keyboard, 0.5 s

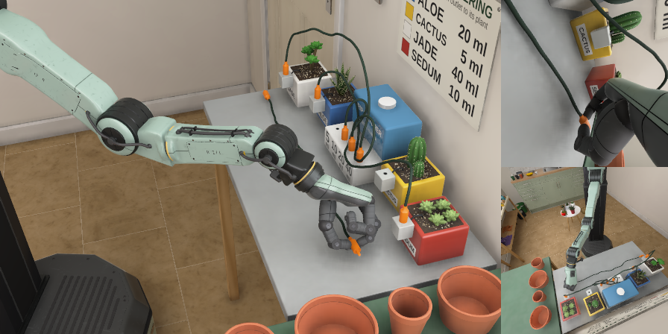R 164 884 867, 16 79 -59, 97 0 26, 2, tips 22 40 128, 25 70 131, 8 53 78, -13 50 70. Camera 907, -3 61 79, 100 5 0

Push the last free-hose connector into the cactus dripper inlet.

> r2 x2 index 0 0 -1 middle 0 1 -1 ring 0 1 -1
